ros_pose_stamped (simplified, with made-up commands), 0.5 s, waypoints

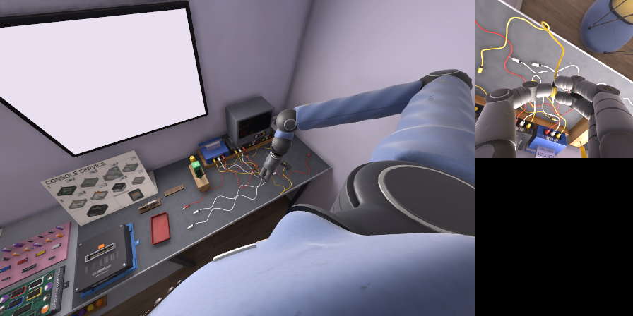R 451 -413 188, 8 3 -100, -41 91 -1, 2, tips 0 -13 159, 15 10 161, -15 13 161. Base. Head -29 52. Camera 119 -46 927, 54 -29 -79, -48 -88 0
pose: {position: {x: 0.4514, y: -0.4128, z: 0.1878}, orientation: {x: -0.212, y: 0.976, z: 0.007, w: 0.045}}
gripper: {position: 0.0020}
thumb: {thumb_x: 0.0000, thumb_y: -0.0130, thumb_z: 0.1588}
index: {index_x: 0.0152, index_y: 0.0100, index_z: 0.1608}
middle: {middle_x: -0.0152, middle_y: 0.0130, middle_z: 0.1611}
base: {forward: 0.0000, left: 0.0000, turn_left: 0.000}
head: {pan: -0.499, tilt: 0.901}

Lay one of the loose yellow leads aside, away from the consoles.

pose: {position: {x: 0.4337, y: -0.3304, z: 0.1182}, orientation: {x: -0.456, y: 0.889, z: 0.021, w: 0.041}}
gripper: {position: 0.0000}
thumb: {thumb_x: 0.0000, thumb_y: 0.0048, thumb_z: 0.1465}
index: {index_x: 0.0152, index_y: -0.0045, index_z: 0.1512}
middle: {middle_x: -0.0152, middle_y: -0.0037, middle_z: 0.1512}
head: {pan: -0.501, tilt: 0.900}
